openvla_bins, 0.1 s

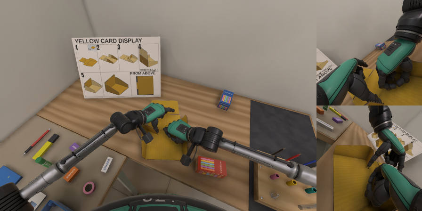R 57 144 625, -13 50 86, -72 -64 27, 0, tips 18 39 106, 19 56 108, 6 43 74, -10 40 66, -22 39 60. L 30 67 623, 39 43 81, -63 77 -11, 71, tips 16 12 123, 15 -105 123, 6 -43 74, -10 -40 66, -21 -39 59. Base. Head 0 49. Camera 575, 0 -63 -78

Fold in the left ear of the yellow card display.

128 128 128 128 128 128 6 128 128 128 128 128 128 128 128 128 128 128 128 128 128 128 129 116 125 128 128 128 190 127 126 128 127 130 128 128 128 128 128 128 128 128 128 128 128 128 128 128 128
